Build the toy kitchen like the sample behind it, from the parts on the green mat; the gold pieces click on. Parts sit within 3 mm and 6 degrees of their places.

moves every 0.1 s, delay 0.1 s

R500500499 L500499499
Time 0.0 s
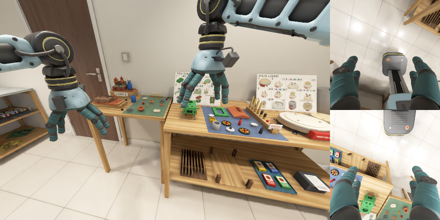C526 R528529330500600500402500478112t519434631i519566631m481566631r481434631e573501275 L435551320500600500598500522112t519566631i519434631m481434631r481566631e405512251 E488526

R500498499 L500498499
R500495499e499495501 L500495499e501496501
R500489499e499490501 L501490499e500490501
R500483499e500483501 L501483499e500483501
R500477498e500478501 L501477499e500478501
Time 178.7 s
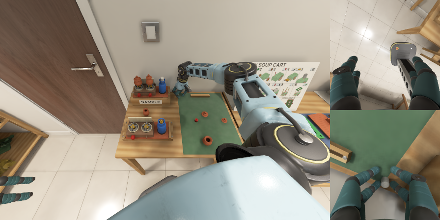C553 R526643396496600508413500450018t518483631i519518631m481518631r481483631e565560330 L399583245500600500588500547112t519566631i519434631m481434631r481566631e385556175 E472553

Rt500505500i500496500r500504500
Rt500505500i500496500m500501500r500499500
Rt500505500i500496500r500499500
Ri500496500
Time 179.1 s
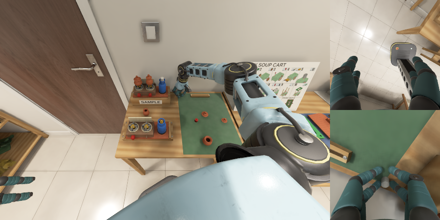C553 R526643396496600508413500450008t518489631i519513631m481518631r481483631e565560330 L399583245500600500588500547112t519566631i519434631m481434631r481566631e385556175 E472553

Rt500501499i500498499m500496499r500504499
Rt500504498i500493497m500490497r500511497
Rt500508497i500488495m500484495r500516495
Rt500509496i500487494m500482493r500518493
hold
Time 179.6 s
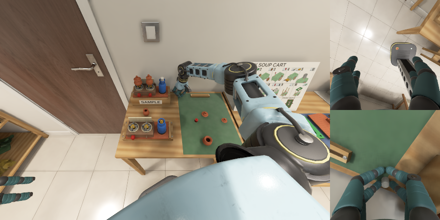C553 R526643396496600508413500450000t518494629i519506628m481516631r481485631e565560330 L399583245500600500588500547112t519566631i519434631m481434631r481566631e385556175 E472553

Rt500499500i500500501m500492498r500508497
Rt500497501i500503501m500495499r500505498
Ri500503501
Rt500501500i500499499m500492497r500508497
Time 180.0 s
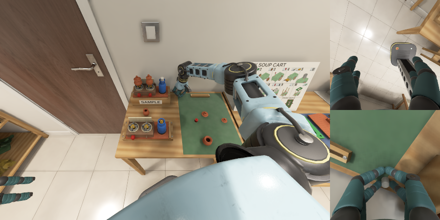C553 R526643396496600508413500450000t518492630i519508629m481517631r481485631e565560330 L399583245500600500588500547112t519566631i519434631m481434631r481566631e385556175 E472553

Rt500505498i500492497m500486495r500514495
Rt500507497i500489495m500482493r500517493
Rm500483493
Rt501500500i500501500m500492497r500508497
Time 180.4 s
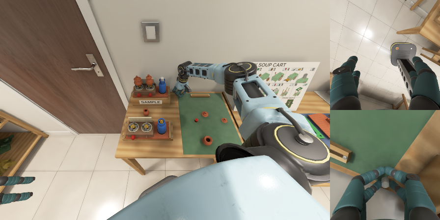C553 R526643396496600508413500450000t518494629i519506628m481516631r481485631e565560330 L399583245500600500588500547112t519566631i519434631m481434631r481566631e385556175 E472553

Rt500497501i500504501m500495498r500505498
hold
Rt499500500i500499500m500492498r500508498
Rt500506498i500492497m500486495r500514495
Rt500508497i500489495m500483493r500517493
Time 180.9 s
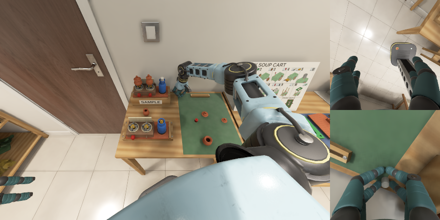C553 R526643396496600508413500450000t518493629i519507629m481516631r481485631e565560330 L399583245500600500588500547112t519566631i519434631m481434631r481566631e385556175 E472553

Rm500483493r500517493
Rt500499500i500500499m500492497r500508497
Rt500497501i500503501m500495498r500505498
Ri500503501
Rt501500500i500499500m500492498r500508497
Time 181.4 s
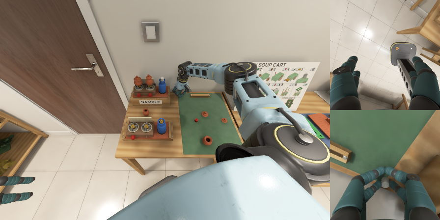C553 R526643396496600508413500450000t518492630i519508629m481517631r481485631e565560330 L399583245500600500588500547112t519566631i519434631m481434631r481566631e385556175 E472553

Rt500505498i500493497m500486495r500514495
Rt500508497i500489495m500483493r500517493
Rr500517493
Rt500499500i500500501m500492497r500508497
Rt500497501i500504502m500495499r500505499
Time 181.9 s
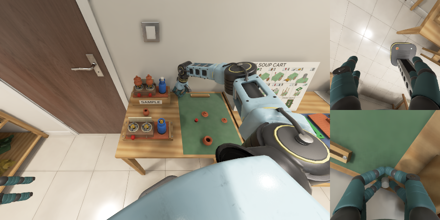C553 R526643396496600508413500450000t518492629i519507629m481516631r481485631e565560330 L399583245500600500588500547112t519566631i519434631m481434631r481566631e385556175 E472553

Ri500503501r500505498
Rt500500499i500500499m500492497r500508497
Rt500505497i500492496m500486494r500514494
Rt500508497i500489495m500483493r500517493
Rt500506498
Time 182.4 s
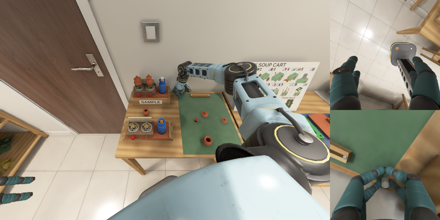C553 R526643396496600508413500450000t518493628i519506628m481516631r481485631e565560330 L399583245500600500588500547112t519566631i519434631m481434631r481566631e385556175 E472553

Rt500500501i500500501m500493498r500508498
Rt500497501i500504501m500495498r500505498
Ri500503501
Rm500495498
Rt500503499i500495498m500489496r500511496
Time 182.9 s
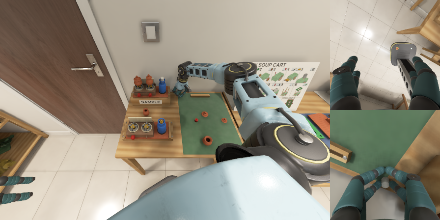C553 R526643396496600508413500450001t518492630i519509629m481517631r481485631e565560330 L399583245500600500588500547112t519566631i519434631m481434631r481566631e385556175 E472553

Rt500508497i500489495m500483494r500517493
Ri500489495m500483493r500517493
Rt500503499i500495498m500487496r500513495
R500492496500498500500t500497501i500503501m500495499r500505498
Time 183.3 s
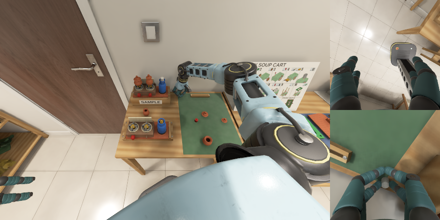C553 R526643396496600508413500450000t518494629i519506628m481516631r481485631e565560330 L399583245500600500588500547112t519566631i519434631m481434631r481566631e385556175 E472553

R498478492500495500500i500504501
R495464482500490500500i500503501
R490455469499485499500t500501499i500499499m500492497r500508497e526473494
R486452458499480499500t500506498i500492497m500486495r500514495
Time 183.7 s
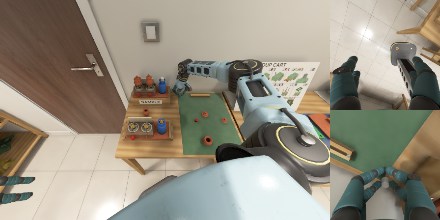C553 R524634391495600508419501442001t518492630i519509629m481517631r481485631e571555329 L399584245500600500588500547112t519566631i519434631m481434631r481566631e385556175 E472553

R484453452499477499500t500508497i500489495m500483493r500517493
R483456450499476499500m500483493
R483459451498475499500t500499500i500500501m500492497r500508497
R484461452498475500500t500497501i500503501m500495498r500505498
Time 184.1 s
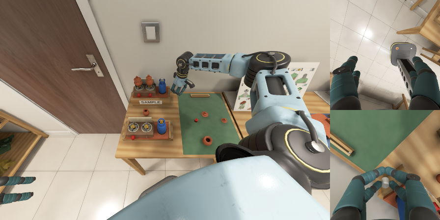C553 R518619375495600506437502423000t518494629i519507628m481516631r481485631e580548325 L399584245500600500588500547112t519566631i519434631m481434631r481566631e385556175 E472553

R484463452498475500500t500497501i500503501
R484465452499475500500t501500500i500500499m500492498r500508498
R483466452499474500500t500505498i500492497m500486495r500514495
R483467451499474500500t500508497i500489495m500483493r500517493
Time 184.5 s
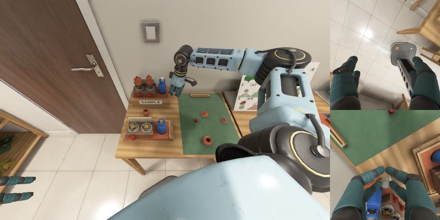C553 R513607360493600504461501408000t519493629i519507628m481516631r481485631e584545322 L399584245500600500588500547112t519566631i519434631m481434631r481566631e385556175 E472553

R483468450498475500500t500506497m500483493
R482470448499475500500t500499500i500500501m500492497r500507497
R482473446499475500500t500497501i500504501m500495498r500505498e496487500
R480479443499475500500
